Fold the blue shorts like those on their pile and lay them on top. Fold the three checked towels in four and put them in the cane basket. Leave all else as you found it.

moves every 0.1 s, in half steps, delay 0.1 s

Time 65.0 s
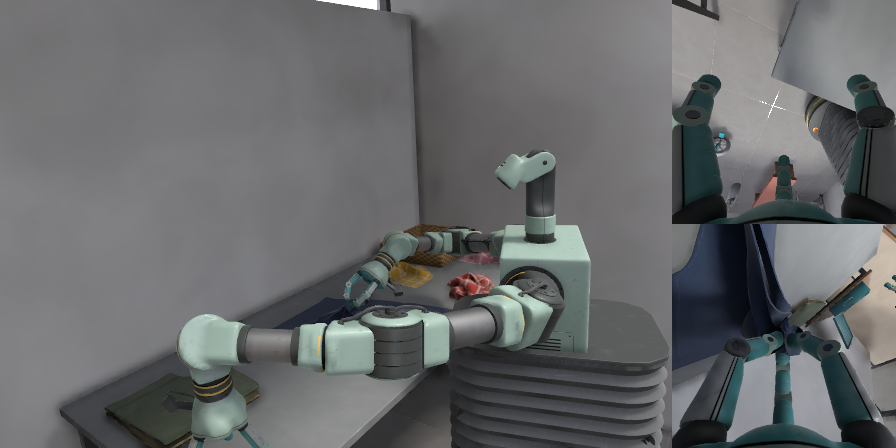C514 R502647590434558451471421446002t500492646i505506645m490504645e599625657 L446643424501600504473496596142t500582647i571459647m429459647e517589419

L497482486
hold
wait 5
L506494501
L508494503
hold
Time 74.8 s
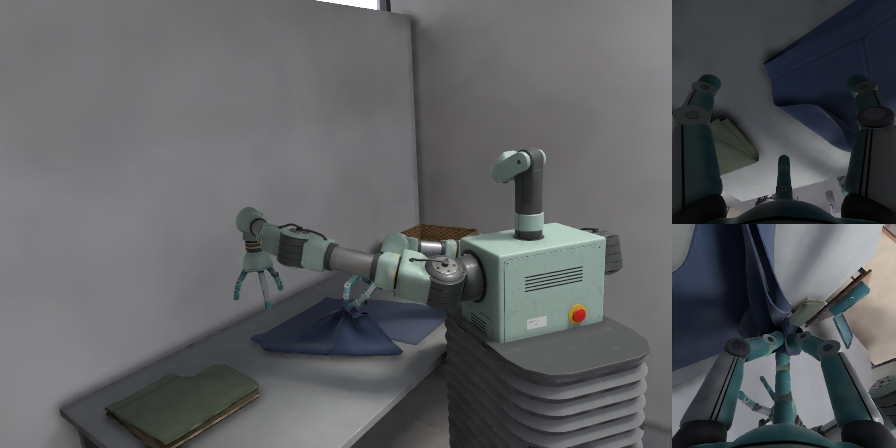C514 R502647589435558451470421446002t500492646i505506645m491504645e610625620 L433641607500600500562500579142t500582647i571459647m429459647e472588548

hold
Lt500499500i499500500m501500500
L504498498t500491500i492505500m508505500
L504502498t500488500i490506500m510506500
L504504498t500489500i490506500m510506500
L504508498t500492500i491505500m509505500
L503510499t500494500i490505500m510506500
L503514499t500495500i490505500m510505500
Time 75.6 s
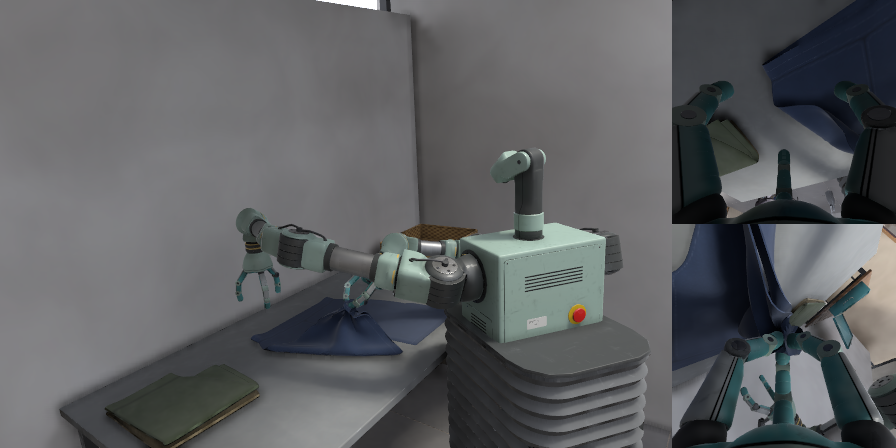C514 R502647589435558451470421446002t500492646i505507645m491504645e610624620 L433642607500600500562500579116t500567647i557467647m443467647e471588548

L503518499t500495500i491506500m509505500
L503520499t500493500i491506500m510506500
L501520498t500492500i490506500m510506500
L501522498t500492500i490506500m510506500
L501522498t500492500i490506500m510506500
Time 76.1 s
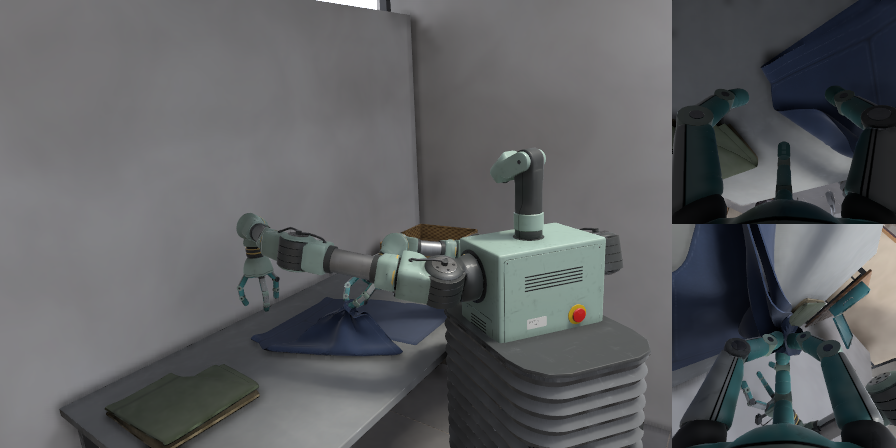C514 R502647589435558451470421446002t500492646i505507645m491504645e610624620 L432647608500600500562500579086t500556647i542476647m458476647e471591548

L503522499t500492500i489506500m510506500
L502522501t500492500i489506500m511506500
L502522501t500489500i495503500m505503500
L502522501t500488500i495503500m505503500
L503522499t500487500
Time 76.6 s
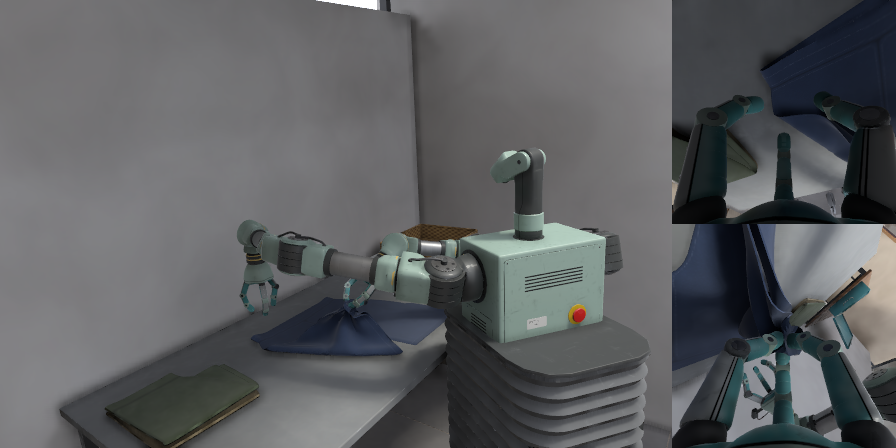C514 R502647589435558451470421446002t500492646i505507645m491504645e610624620 L432652608500600500562500579057t500542647i529483647m471483647e471593548

L501522498t500496499i493504498m507504498
L501522498t500487495i481511492m519511492
L501522498t500497500i501500500m499500500
L502522501
L502522501
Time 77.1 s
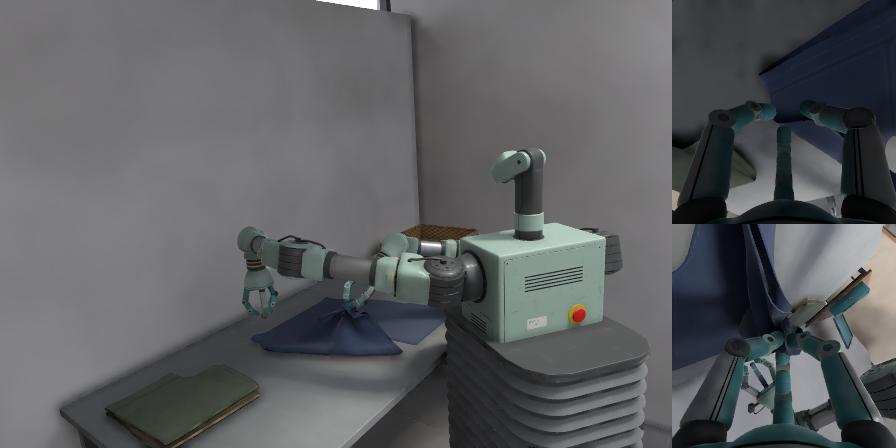C514 R502647589435558451470421446002t500492646i505507645m491504645e610624620 L431657608500600500562500579033t500529645i519489644m481489644e470596549

L502522501500502500500i504497501
L503522499
L503522499
L503522499
L503522499
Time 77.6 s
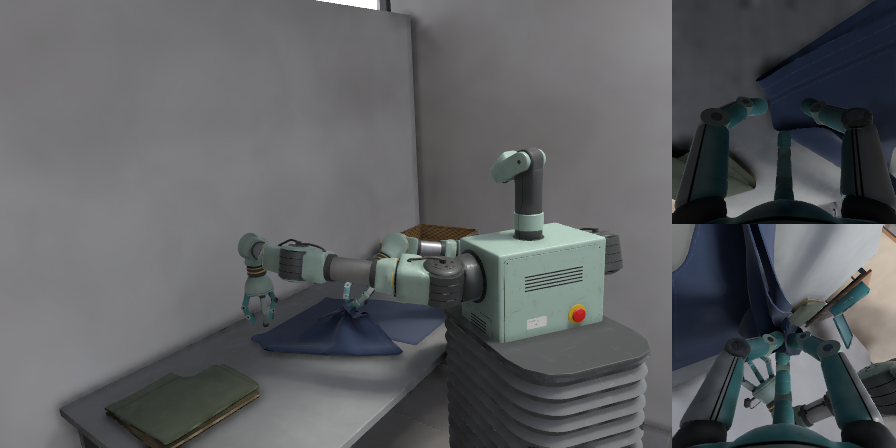C514 R502647589435558451470421446002t500492646i505507645m491504645e610624620 L431662609500600500562500578045t500531647i526485646m474485647e471599550

L502522501
L503522499
L502520501
L503516499
L503514499
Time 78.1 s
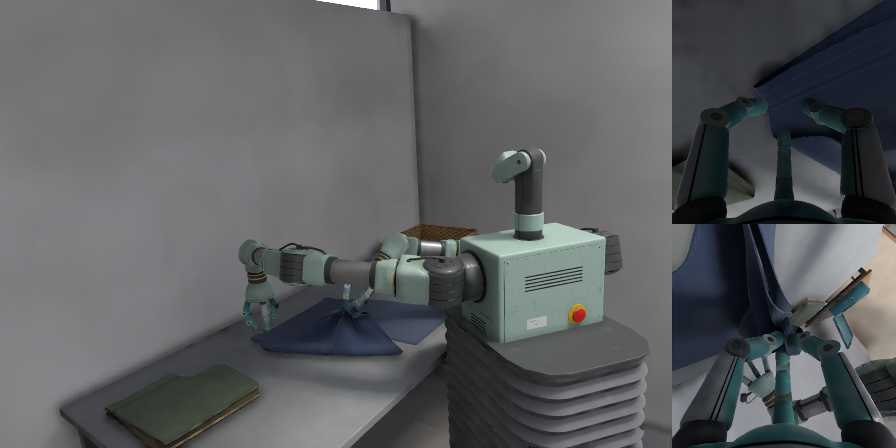C514 R502647589435558451470421446002t500492646i505507645m491504645e610624620 L431668609500600500562500578045t500531647i526485646m474485647e471601551

L502510497
L502508497
L502506497
hold
hold
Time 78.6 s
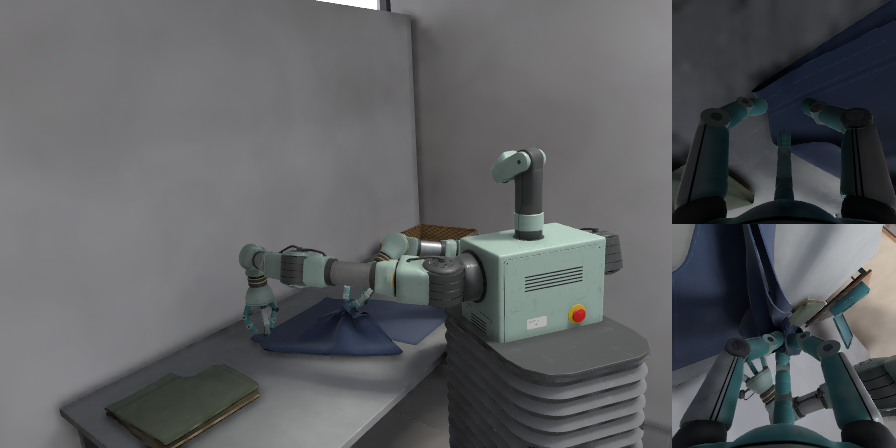C514 R502647589435558451470421446002t500492646i505507645m491504645e610624620 L431670609500600500562500578045t500531647i526485646m474485647e471603551

hold
hold
L504500498
L504506498
L504514498
L504516498
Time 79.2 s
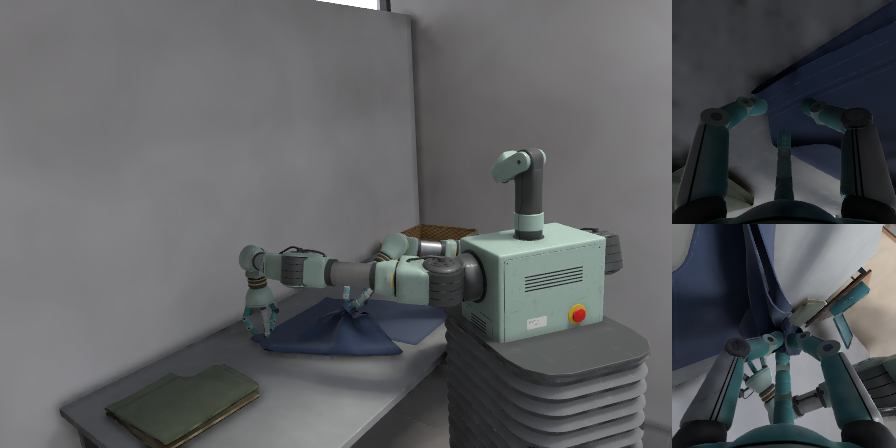C514 R502647589435558451470421446002t500492646i505507645m491504645e610624620 L431672609500600500562500578045t500531647i526485646m474485647e471603552

L504518498
L504518498
L504516498
L504512498
L504508498
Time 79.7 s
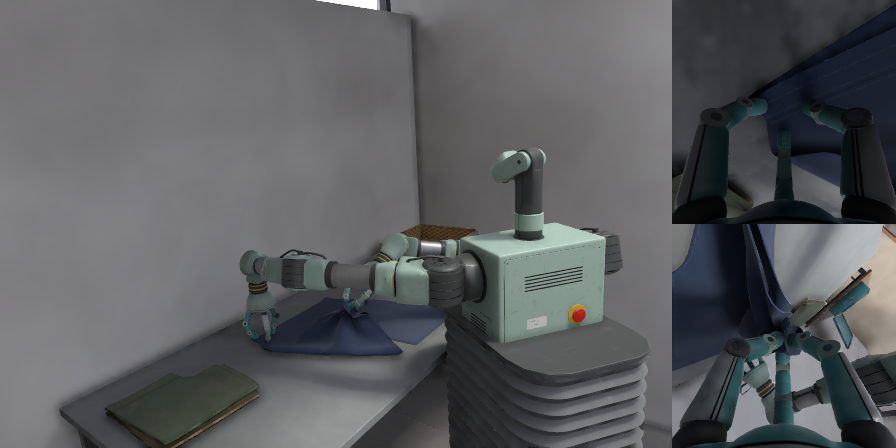C514 R502647589435558451470421446002t500492646i505507645m491504645e610624620 L430676609500600500562500578045t500531647i526485646m474485647e471606552

L504506498
L506504499
hold
hold
hold
L504502498i501500501
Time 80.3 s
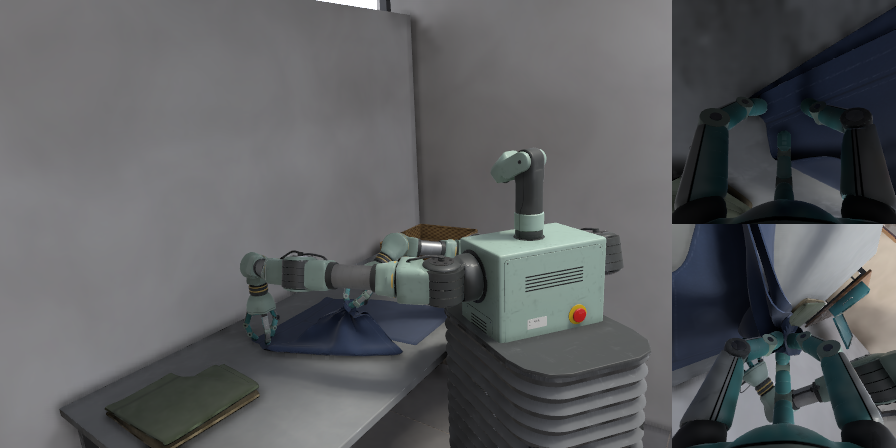C514 R502647589435558451471421446002t500492646i505507645m491504645e610624620 L430677610500600500562500578045t500530647i526484646m474485647e471606552

hold
hold
Lm500499500
Li501501501
hold
L505502496
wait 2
L505502496500500500500t500496500i497503500m503502500
L507502497t500495500i496503500m504502500
L508502498t500495500i496503500m504503500
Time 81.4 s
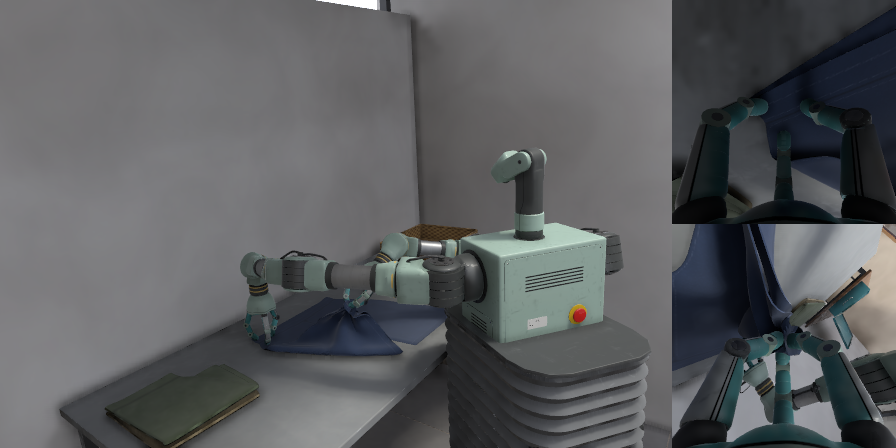C514 R502647589435558451470421446002t500492646i505507645m491504645e610624620 L431677610500600501562500578040t500528647i524486646m475485647e471606552

L508502498t500494500i496502500m504503500
L511502497t500494500i496502500m504503500
L511502497t500494500i496502500m504502500
L511502497t500494500i496502500m505502500
L511502497t500494500i496503500m505503500
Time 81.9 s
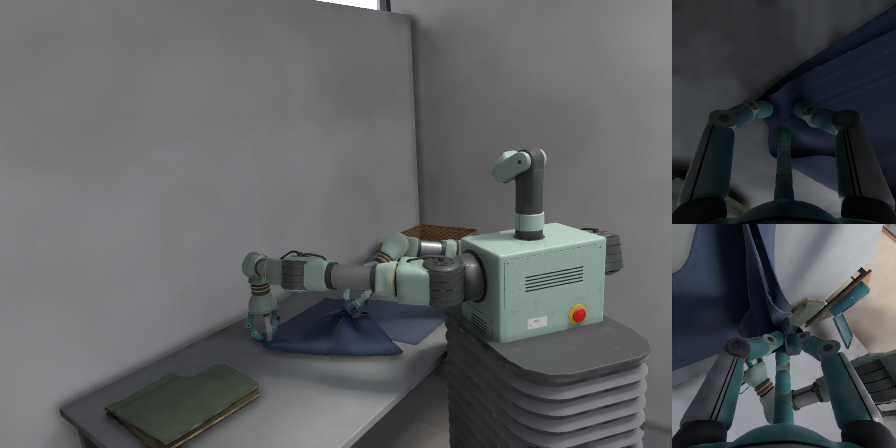C514 R502647589435558451470421446002t500492646i505507645m491504645e610624620 L432677610500600501562499578028t500521647i519488646m480488647e471606551

L509502496t500494500m505503500
L509502496t500494499i496503500m505503499
L509502496t500494499i496503500m505503499
L510502499t500494500i496502500m505503500
L510502499t500495500i496502500
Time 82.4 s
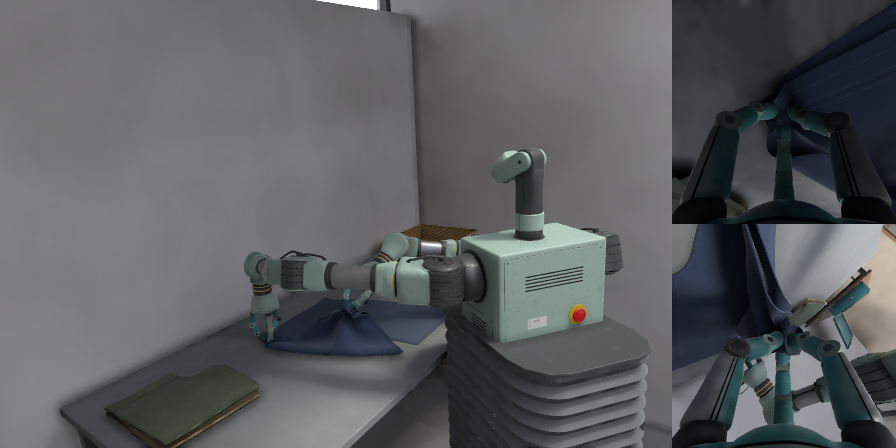C514 R502647589435558451470421446002t500492646i505507645m491504645e610624620 L433677611500600501562499578015t500513647i515492647m486492647e470606550

L510502499t500494500i496503500m505503500
L511504497t500494499i495503500m506504499
L511504497t500493499i495503499m506504499
L511504497t500499499i498501499m504503499
Lt500485492i482511489m517511489
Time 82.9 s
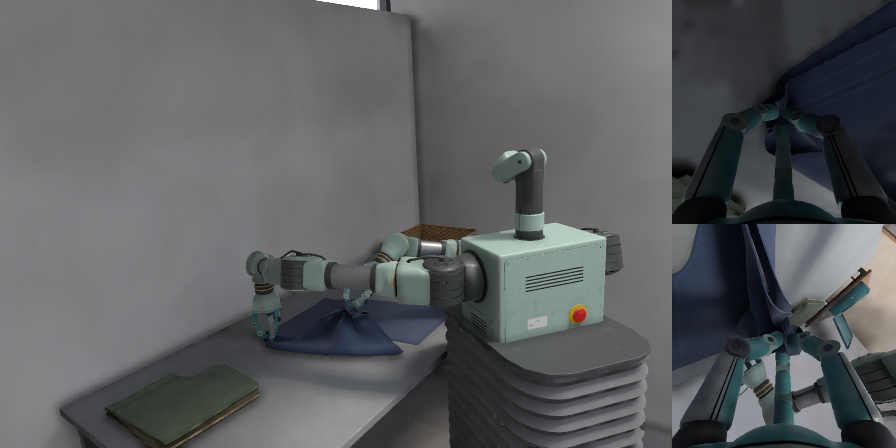C514 R502647589435558451471421446002t500492646i505507645m491504645e610624620 L435676611500600501562500578009t500509648i513492648m490492648e470605550

Lt500473482i468519475m531520474
Lt500465473i461523461m539524460
Li463523462m538524461
Lt500467474
hold
Li464522463
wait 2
R505494496 L504498498499500502500
R506490494 L506492499496500502500
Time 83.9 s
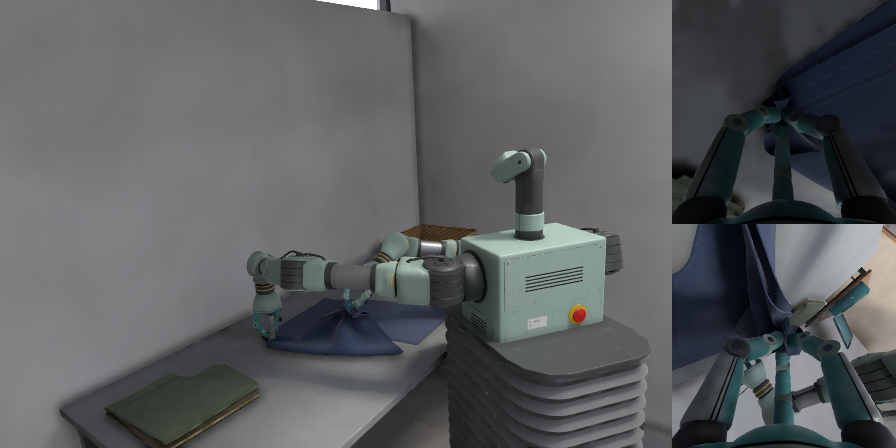C514 R502647589435558451470421446002t500492646i505507645m491504645e610624620 L435677611500600501562500578003t500507646i509493646m492492646e470605550

R511482490 L507484500494500506500
R515476488498500499500 L510476504493500507500
R518470486498498499500 L512466507492500509500
R521466482 L514460508492500509500
R520464479497498501500 L515460510491500511500
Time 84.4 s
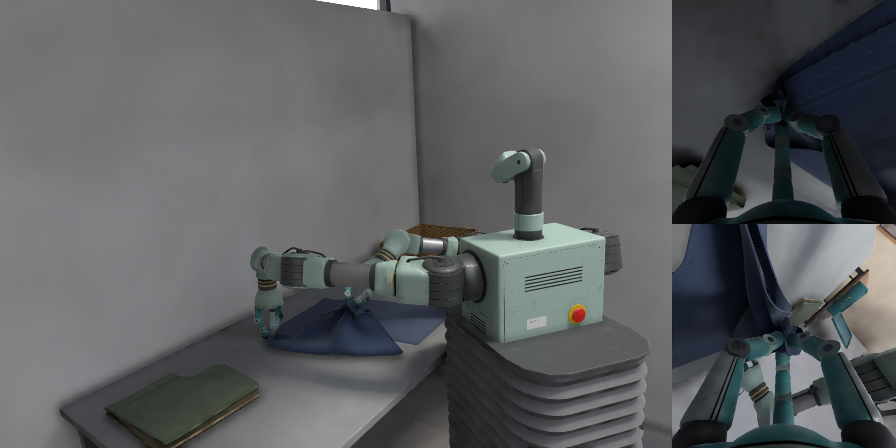C514 R504643587435558450470421447002t500492646i505507645m491504645e611622622 L436673612495600496562506578003t500507646i508494646m492493646e471602552

R521464478 L514460511491500511500
R521466478497498498500 L516462512488500511500
R521466478497498498500 L515462514487500513500
R519466477497498498500 L518462513486500515500
R520466475497498498500 L518462516485500517500
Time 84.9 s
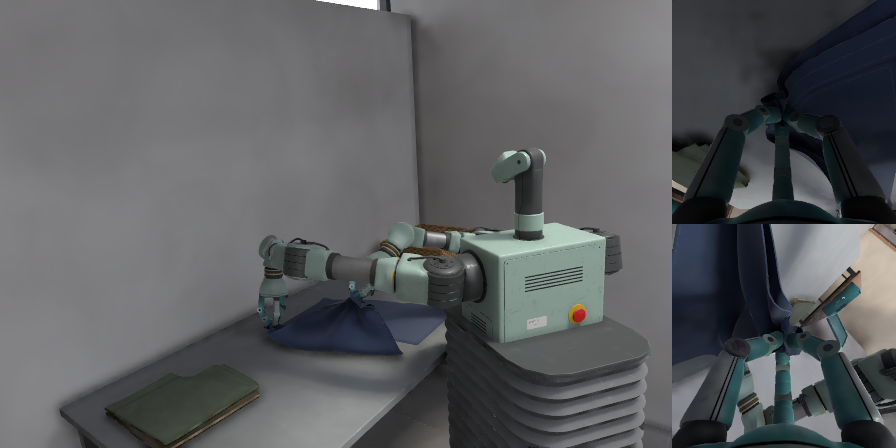C514 R508636583436557449470420448002t500492646i505506645m491504645e613619623 L438666615487598488561517577003t500507646i508494646m492492646e473598557

R520466472497498498500 L523462517485500517500
R520468472497498498500 L523462519484500518500
R517470473497498498500 L523466519485500517500
R516472475 L522468518487500518500
R514476478498498499500 L519474514489500514500
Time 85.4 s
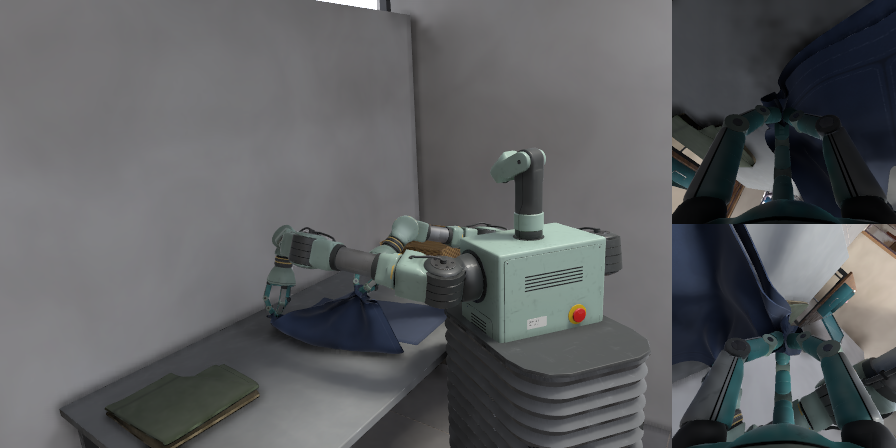C514 R511631578438557447469419449002t500492646i505506645m491504645e614616624 L442659619476595478558532575003t500506646i508494646m492492646e478593564

R512482481498498499500 L515478510491500511500
L510486506
hold
hold
R504496498
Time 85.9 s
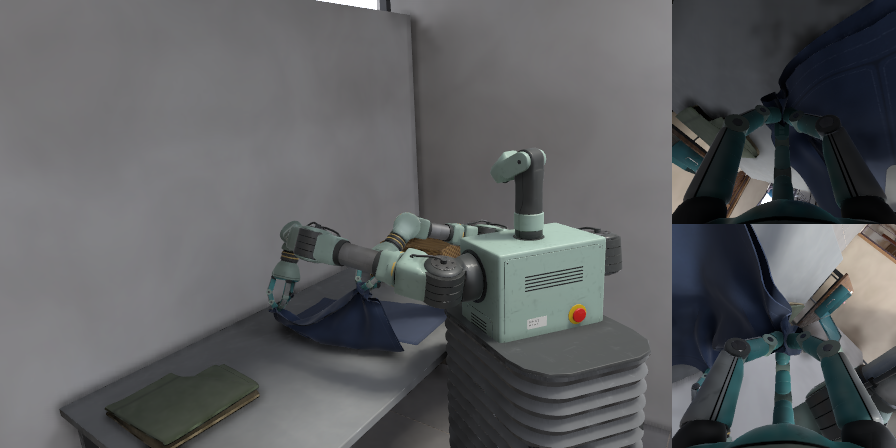C514 R512629576439557446469419450002t500492646i505506645m491504645e613615624 L443657620472592474557538573003t500506646i508494646m492492646e481592568

hold
hold
hold
hold
hold
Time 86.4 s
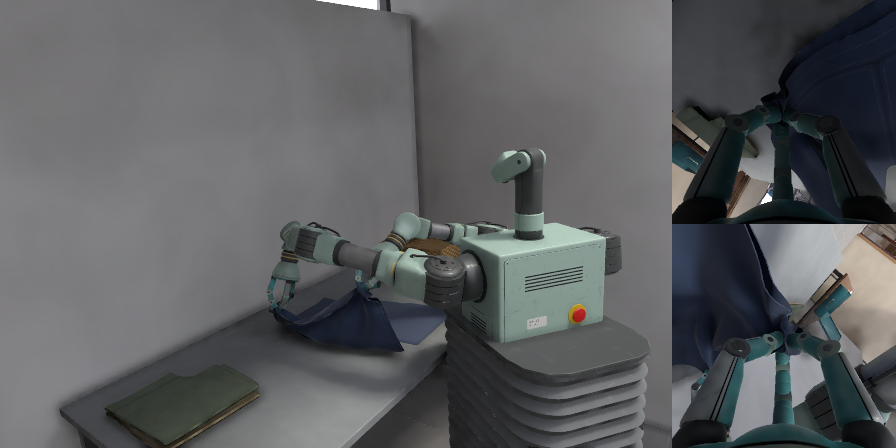C514 R512629576439557446469419450002t500492646i505506645m491504645e614615624 L443657620472592474557538573003t500506646i508494646m492492646e481592568

R506496499
hold
hold
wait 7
B503496500
B511487500
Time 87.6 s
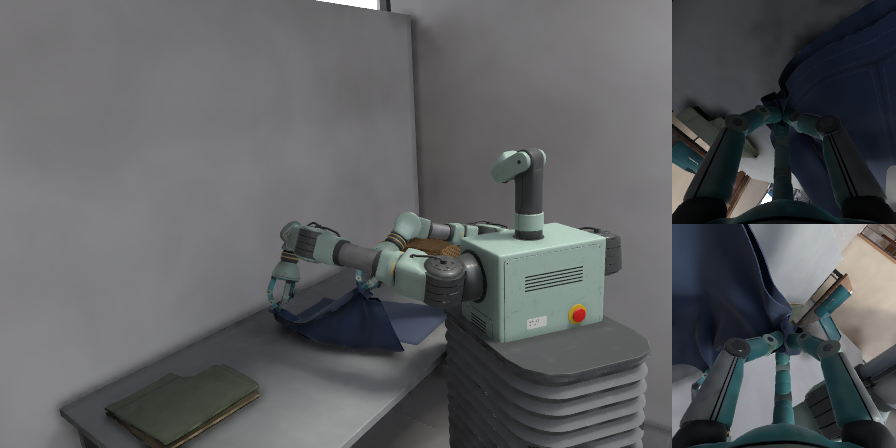C514 R512628576439557446469419450002t500492646i505506645m491504645e614615625 L443657620472592474557538573003t500506646i508494646m493492646e481592568

L506494499 B520475500
B529464500
B536455499
B540450499
B542448500
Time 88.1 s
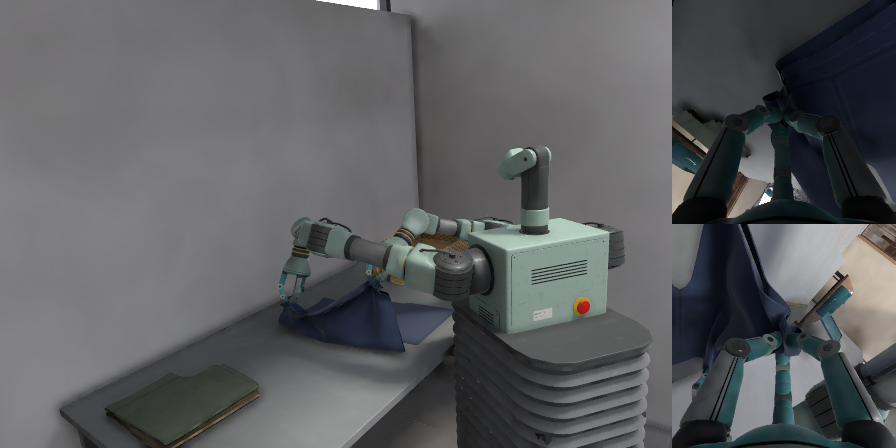C514 R525628593439557446469419450002t500492646i505506645m491504645e629615643 L456657637472592474557538573003t500506646i508494646m493492646e495591587

B541449500
B538453500
B531460499
B524469500
R500498493 B515481500
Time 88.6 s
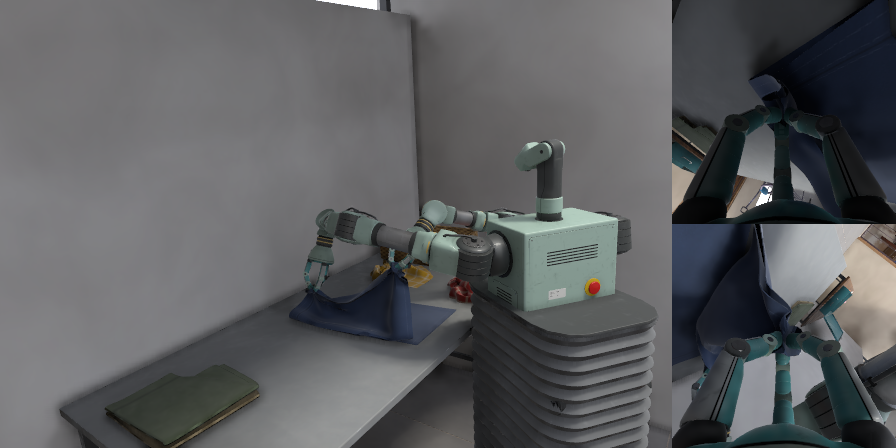C514 R542628617438557446469419450002t500492646i505506645m491504645e644615665 L473657661472592474557538573003t500506646i508494646m493492646e511591608

B507492500
hold
hold
hold
hold
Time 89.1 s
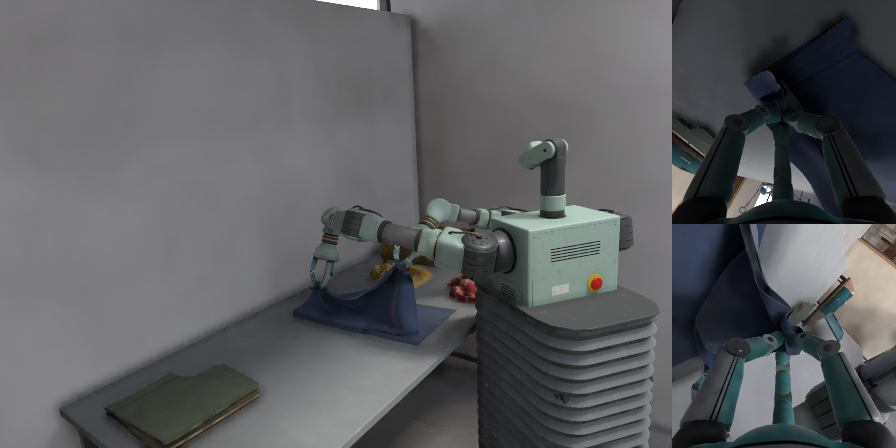C514 R544629618439558446469420449002t500492646i505506645m491504645e646615667 L475657663472593475557537573003t500506646i508494646m493492646e512591611

hold
R504496500
hold
hold
hold
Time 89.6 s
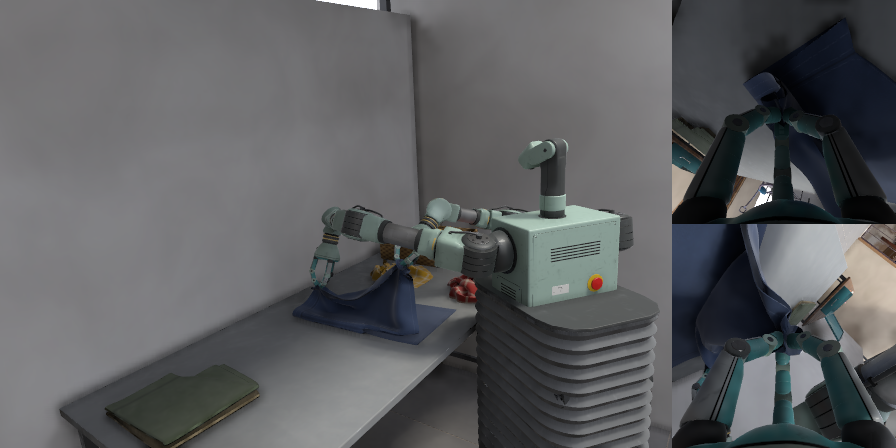C514 R544628619439557446469419450002t500492646i505506645m491504645e646615667 L476657664472592474557538573003t500506646i508494646m493492646e513591611

hold
hold
hold
hold
hold
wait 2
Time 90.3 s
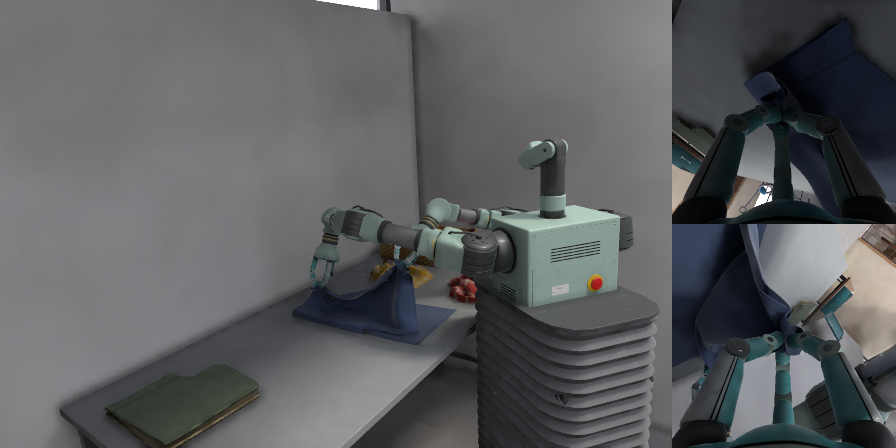C514 R544628619439557446469419450002t500492646i505506645m491504645e646615667 L476657663472592474557538573003t500506646i508494646m493492646e513591611

hold
R507500500 L504498498499500502500
R510504504 L506498499498500503500
R516512508501500503500 L506500501496500507500
R520518513500502504500 L508500503495500508500
R527524517501502506500 L508502505493500512500
R531526519500502507500 L508502505492500514500
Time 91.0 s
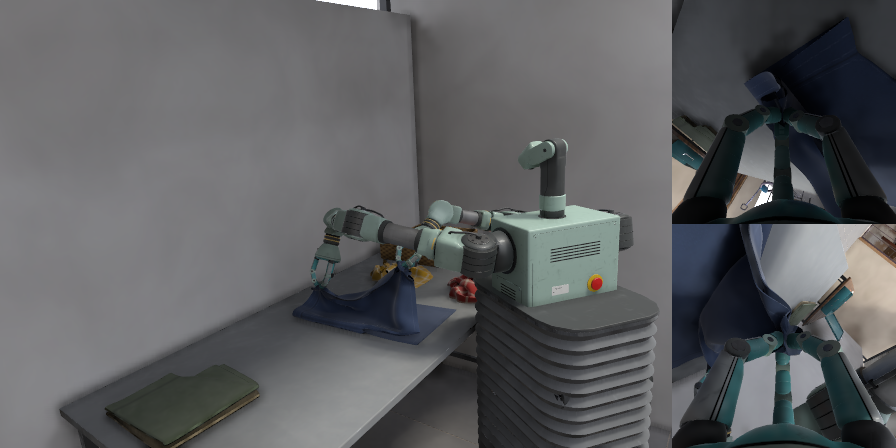C514 R547631621437556446470419450002t500492646i505506645m491504645e649618669 L476657664468591472555542572003t500506646i508494646m493492646e514592613

R533532523500502507500 L510504506489500517500
R535534524500502507500 L510506506489502517500
R535538524500502507500 L510508506488502519500
R535538524500502507500 L510508506488502519500
R534540521500502507500 L511508505487500518500
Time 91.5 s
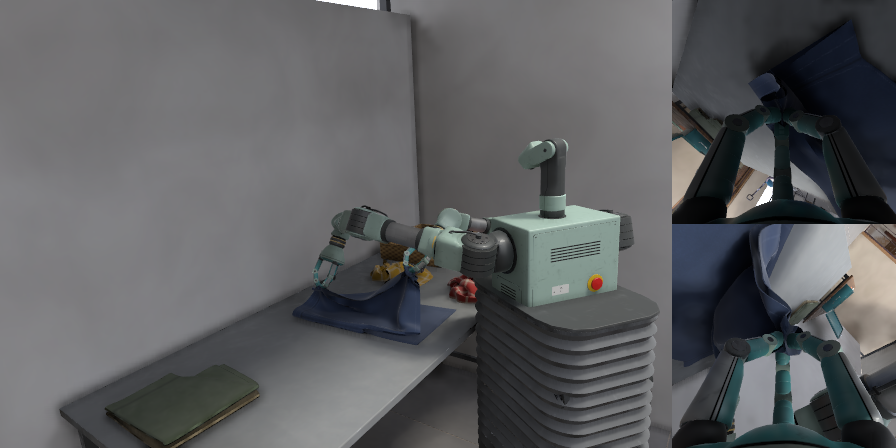C514 R553639626434553447474417450002t500492646i505506645m491504645e658626672 L477659666458584466550553568003t500506646i508494646m493492646e518593618

R531538522500502507500 L510508506488500519500
R531540519500502507500 L510508504488500519500
R529540518500502507500 L508508505488500519500
R527540517501504506500 L508510503487500518500
R525540516501504506500 L510510504487500518500
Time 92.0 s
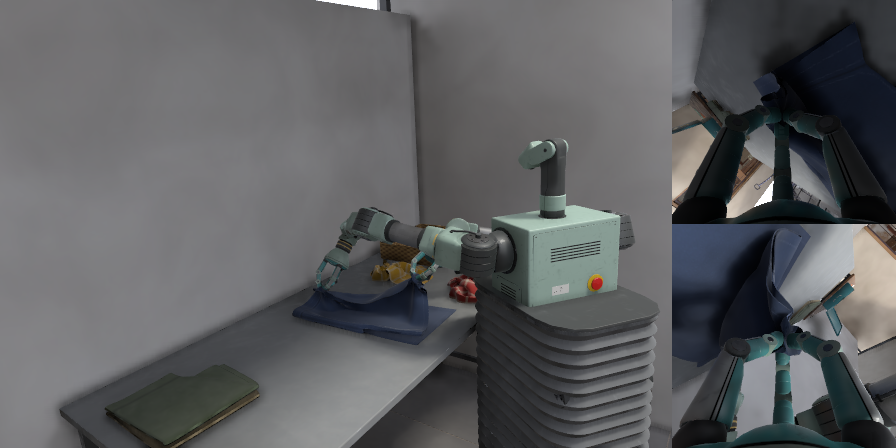C514 R558647631431550448477416450002t500492646i505506645m491504645e667634672 L478661667448575459543565563002t500506646i508494646m493492646e523595625

R525540516501504506500 L508510503487500518500
R525540513500502507500 L510510504488500519500
R525540513502502508500 L508510503488500519500
R523542512 L508510503488502519500
R521542511503504507500 L506512501487502518500
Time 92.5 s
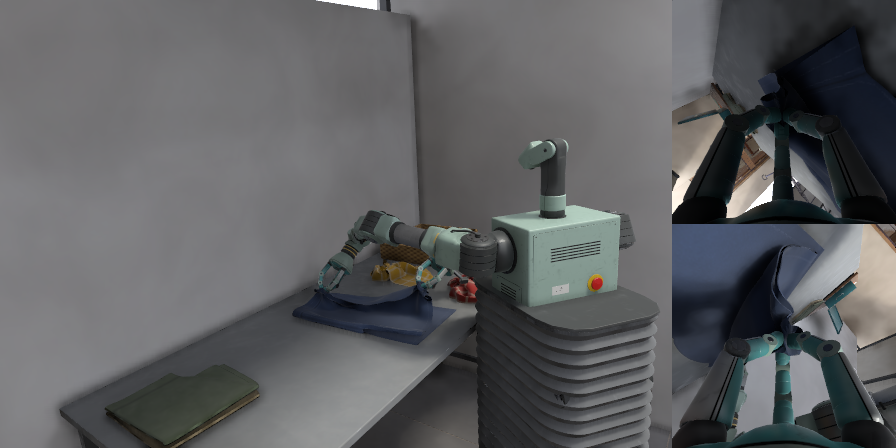C514 R563656634427547450480416450002t500492646i505506645m491504645e674642671 L479664668439564453534575557002t500506646i508494646m493492646e528600631

R520542510501504506500 L506512501487502518500
R520540510503504507500 L506512501487500518500
R518538509501502506500 L506510501489500517500
R515534507501502506500 L506508501490500515500
R511528505 L506506501492502514500e525544516
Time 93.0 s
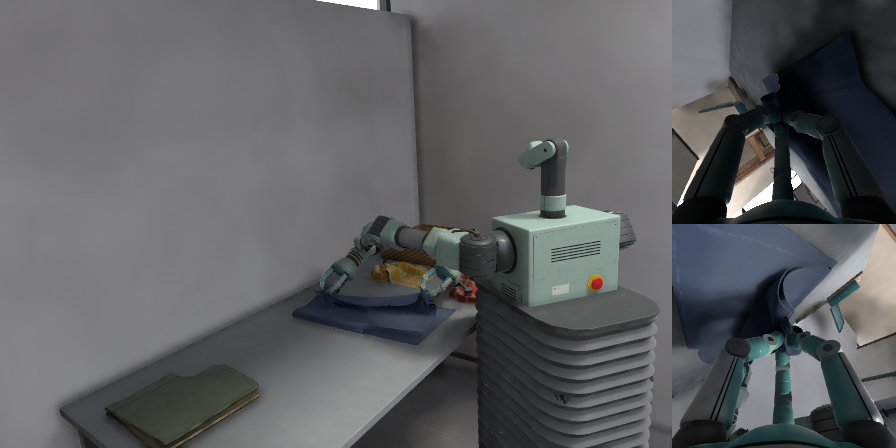C514 R566664637425545452482416450002t500492646i505506645m491504645e680649669 L480667669433552448525583550002t500506646i508493646m493492646e535607636

R511522502502502504500 L506504499494500510500
R508516503 L505502496496500507500
L503500495497500505500
hold
R504498498499500502500
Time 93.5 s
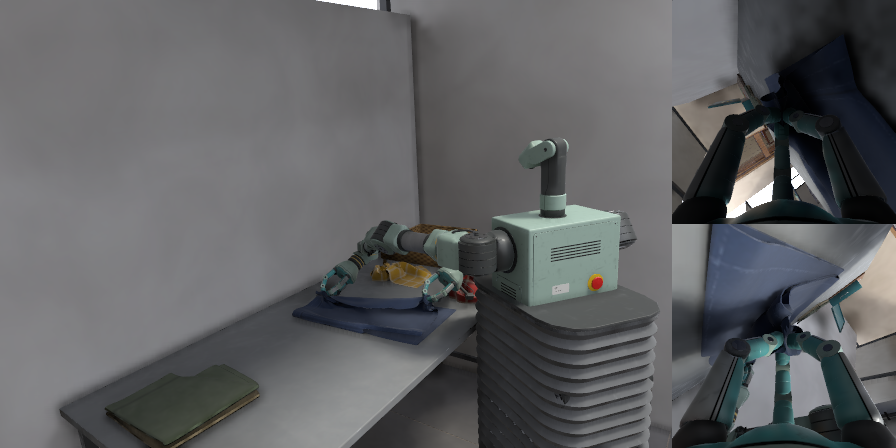C514 R567668637424544453482416449002t500492646i505506645m490504645e682651668 L480668669430547446521586547002t500506646i508493646m493492646e537611637

hold
hold
L504496498
hold
hold
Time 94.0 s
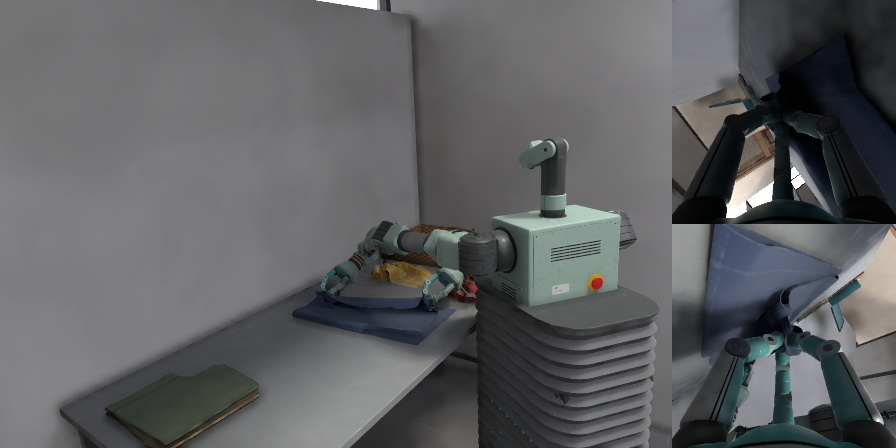C514 R567668637423544453483415449002t500492646i505506645m490504645e682652668 L480668669430547446521586547002t500506646i508493646m493492646e537611637

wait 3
L501496494
hold
L501494494
hold
hold
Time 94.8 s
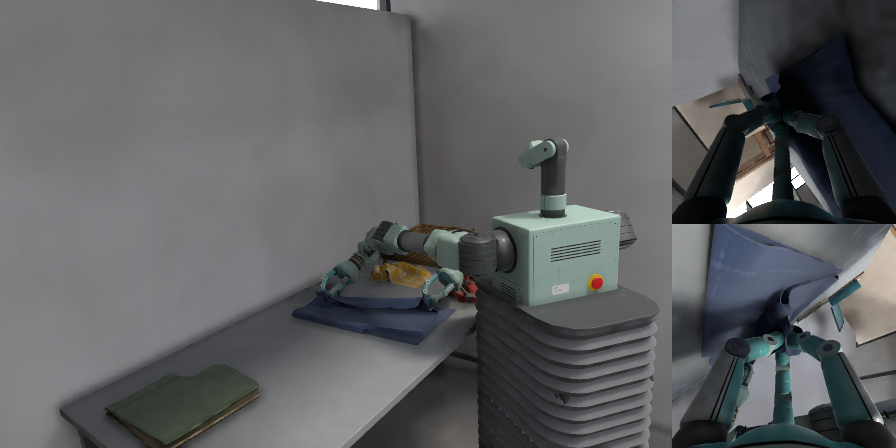C514 R567668637423544453483415449002t500492646i505506645m490504645e682652668 L480668669430547446521586547002t500506646i508493646m493492646e537611637

hold
Rt500530477i467477464m535482467 Lt500469475i465522464m536524463
Rt500518486i478484478m525488480 Lt500481485i475516478m525518477
Rt500493498i503498496m500502497 L502494497501500498500t500507497i500502495m499503495
R503496499t500475501i523510501m481513502 Lt500526501i520490501m479491501
Rt500472502i526513502m478516503 L504494498t500529502i524486502m475487502
R504494500i523513503m479514503 L506494499t500523502i522487503m477487503
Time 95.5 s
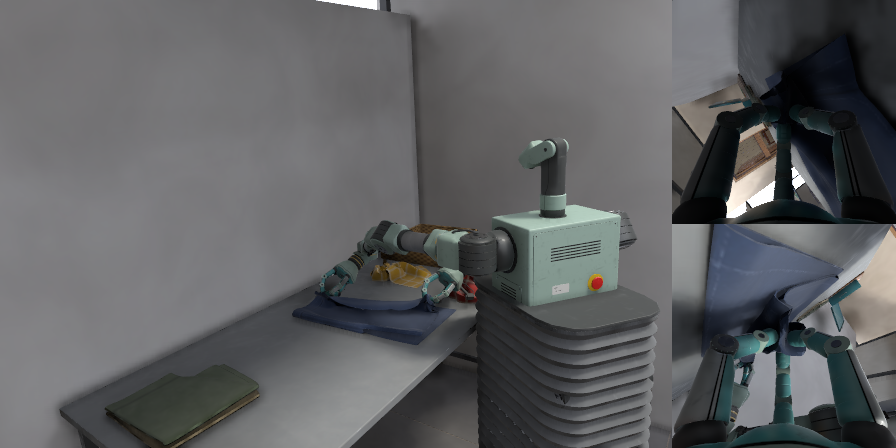C514 R567668637423544453483415449037t500471646i522513646m477513646e682652668 L480667669430547446522585547037t500528647i522487646m478487646e536610637

R506492501t500493500i510506501m491506501 L507492500t500508500i509494501m490495501
R508492503i502501500m498501500 L509490501501500498500i502499500m498499500
R508492503t500501500 L509490501t500498500
R510492504 L510490504
R510490506501500498500 L510490504504500498500
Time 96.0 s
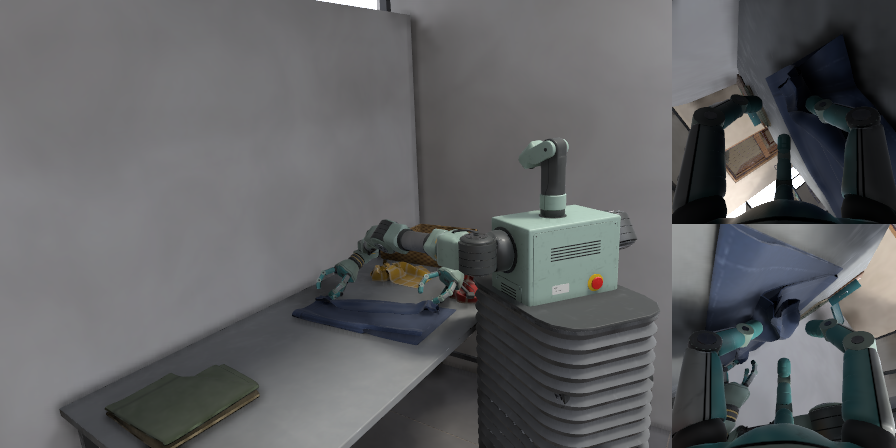C514 R568667638423544453483415449056t500464647i531518646m469518647e683651668 L481667670431548447523585548056t500536647i531482647m469482647e537610637

R514490508502500497500 L513490506507502497500
R520488513503500495500 L516488508510502495500
R526488514504500493500 L519488512511502493500
R533488518504500493500 L522486514511502493500
R534486521504500493500 L524486515514504492500
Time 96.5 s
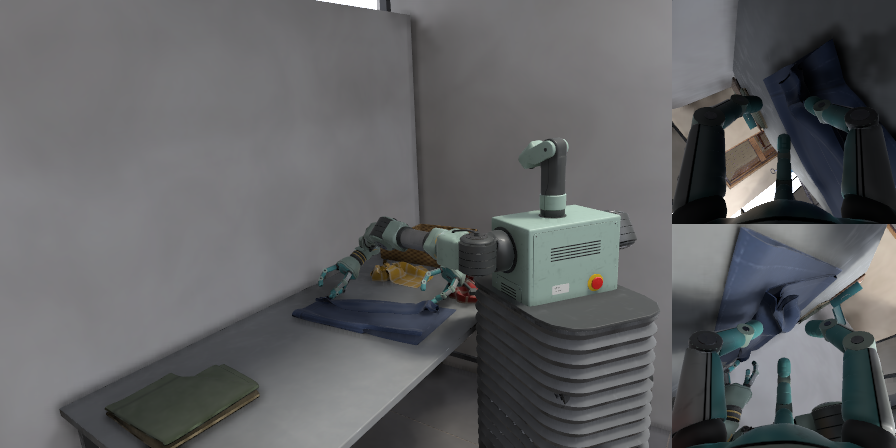C514 R572665641425547454480417448056t500464647i531518646m469518647e686648671 L483665672432554450526581552056t500535647i531482647m469482647e536606637

R534484521505500492500 L524484515515504491500
R532480520507500488500 L523482512516504489500
R529476518511500483500 L521478508518502486500
R527474517514500478500 L523474505521504482500
R527468517516500475500 L524468503523504479500
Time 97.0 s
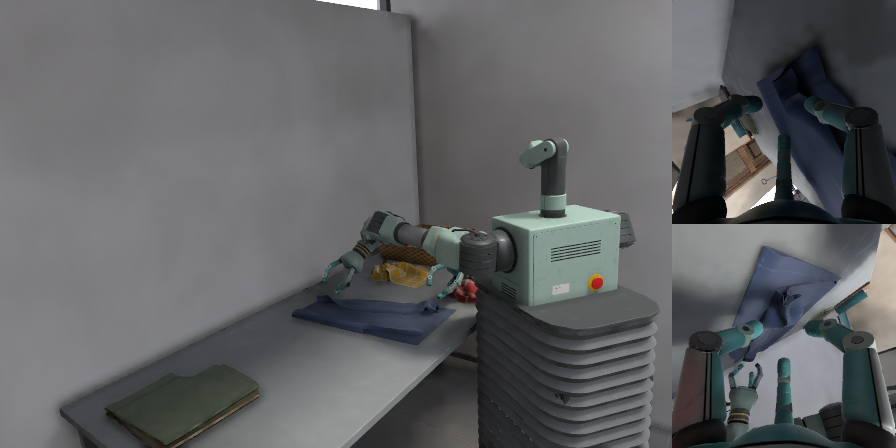C514 R578662645429556457473422443056t500464647i531518646m469518647e689639674 L487663675435564459534572560056t500535647i531482647m469482647e531599633

R525464516517500473500 L525462501524504477500
R525460516517500473500 L528458501524502477500
R523456517517500473500 L529452499524502477500
R523450517516500475500 L531448496523502479500
R524448515516500475500 L530446493521504478500
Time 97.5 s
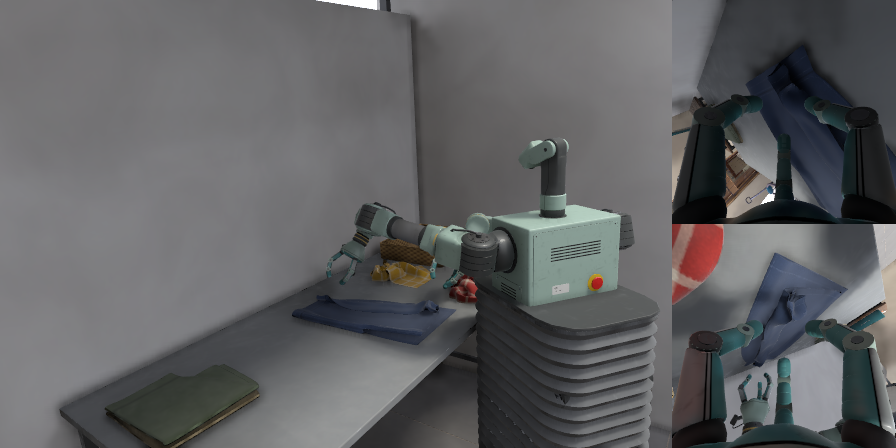C514 R583655649441573464459436435056t500464647i531518646m469518647e686622679 L493655676446579472545555570056t500535647i531482647m469482647e523590624

R522448514515500476500 L530446490520504479500
R519450512515500476500 L529448492519504481500
R515456510513500480500 L526454493518502483500
R514460508511500483500 L521460492514502485500
R513468506507500488500 L519466493512500489500
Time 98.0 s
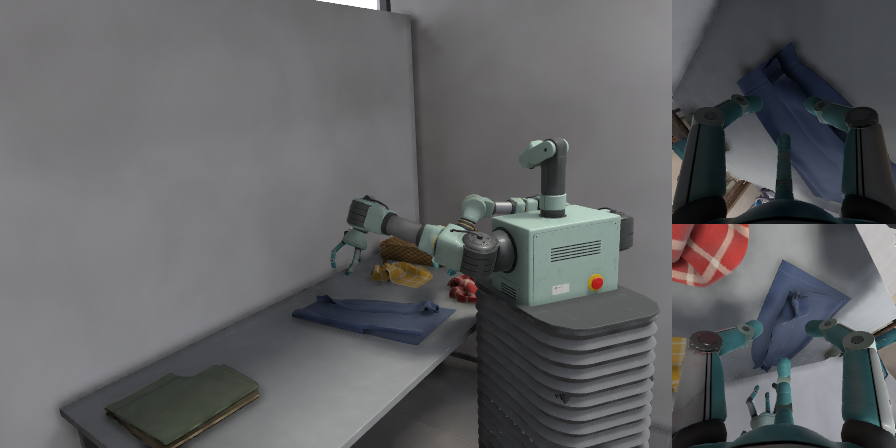C514 R586646652454584472450449430056t500464647i531518646m469518647e683606680 L498646675456589485553539575056t500535647i531482647m469482647e517584615

R510476504506500490500 L514474492507500493500
R508484503 L509482496505500496500
hold
R503496499
L504496498
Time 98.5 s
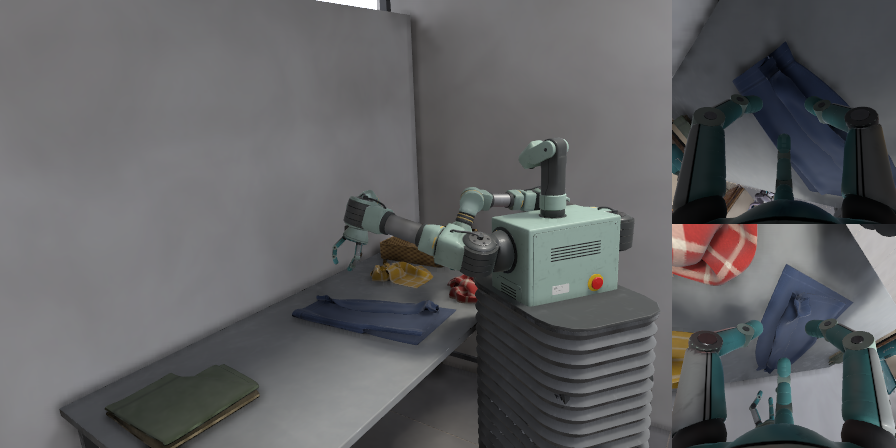C514 R588644653458587474448453428056t500464647i531518646m469518647e682601680 L500643675460591488555535576056t500535647i531482647m469482647e515583612

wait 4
L503498499
hold
hold
R495496492t500492500i507504500m493504500 L500498496501500498500t500509500i507496500m493496500
R488496485t500483500i515508500m486508500 L498498492502500497500t500517500i514492500m486492500
R477498476497498501500t500476500i521512500m479512500 L494500487504500493500t500523500i520488500m480488500
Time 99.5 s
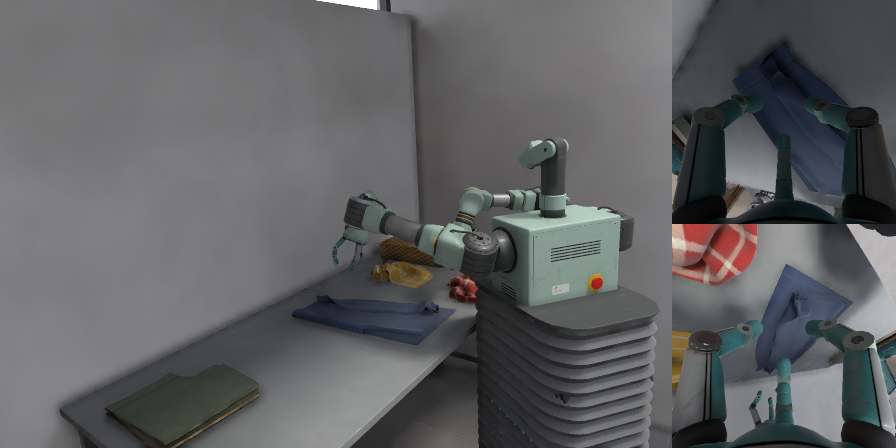C514 R587644653457587474448453428064t500460647i534520647m466520647e681601680 L500644675460591488555534576064t500540647i534480647m465480647e515583612

R470498469t500474500i523513500m477513500 L493502481505500492500t500525500i523487500m477487500
R462500459496498500500t500474500i524514500m476514500 L492504479507500488500t500527499i524486499m477486499
R454498453496498500500t500481500i520512499m480512499 L492506476509500489500t500519500i520488499m480488499
R446500447494498499500t500489500i512507499m488507499 L489508472511500486500i512493499
R440500441494498499500t500493499 L487510468511500483500t500507500
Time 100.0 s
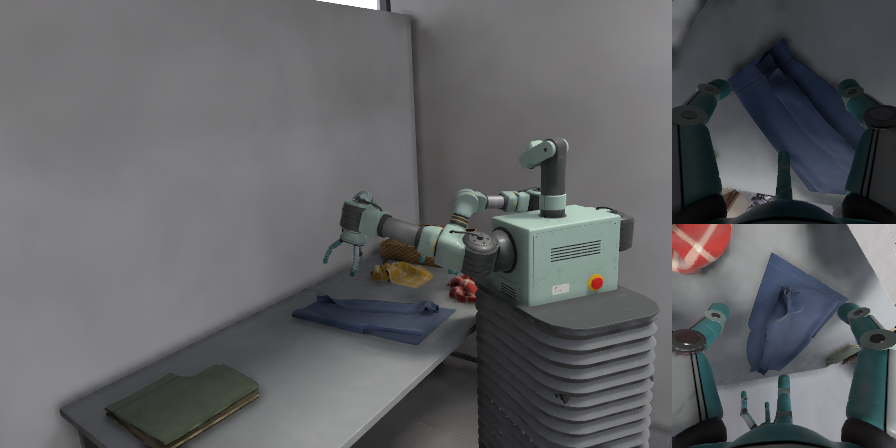C514 R580644646458586472449452429142t500422647i569540647m431540647e671602678 L498645672466594492557527577141t500578647i568460647m432460647e510585605

R437502439494498499500t500497499 L485512467512500481500
R436502436493498500500t500499500 L485514467513500480500t500502499
R438504440493498500500 L487516468513500480500t500499500
R440504441493498500500 L487516468514500481500
R442506445493500500500 L487516471514500481500
